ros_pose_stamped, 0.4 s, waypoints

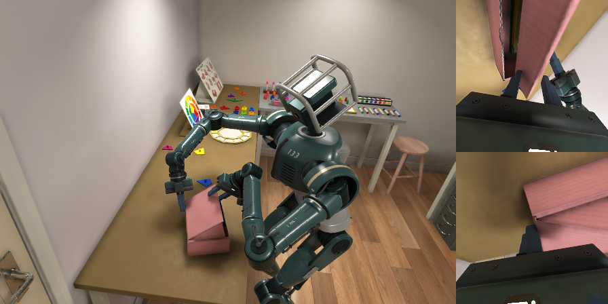R 512 -54 70, -7 51 -86, -99 6 12, 0. L 382 -28 142, 55 -37 -75, 80 -3 60, 40. Base. Camera 581 869 916, -22 -82 -52, -97 23 5
right_pose: {position: {x: 0.5125, y: -0.0542, z: 0.0703}, orientation: {x: -0.648, y: 0.714, z: 0.220, w: 0.151}}
right_gripper: {position: 0.0000}
left_pose: {position: {x: 0.3817, y: -0.0279, z: 0.1424}, orientation: {x: 0.711, y: 0.607, z: 0.094, w: 0.342}}
left_gripper: {position: 0.0400}
base: {forward: 0.0000, left: 0.0000, turn_left: 0.000}

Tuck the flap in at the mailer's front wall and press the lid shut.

right_pose: {position: {x: 0.5114, y: -0.0539, z: 0.0701}, orientation: {x: -0.648, y: 0.713, z: 0.222, w: 0.149}}
left_pose: {position: {x: 0.3841, y: -0.0273, z: 0.1401}, orientation: {x: 0.706, y: 0.602, z: 0.111, w: 0.355}}
left_gripper: {position: 0.0320}
base: {forward: -0.0001, left: 0.0003, turn_left: 0.000}
